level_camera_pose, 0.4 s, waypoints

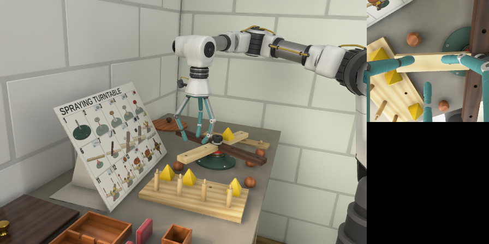R 59 350 931, 1 100 1, 96 -1 27, 55, tips 0 -34 199, 30 17 199, -30 17 199. Base. Camera 1270, 2 30 95, 100 -5 0
R515587483501600501596499527055t500500500i500500500m500500500 B500500500

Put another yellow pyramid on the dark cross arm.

R497593463500600500592500540055t500501500i499500500
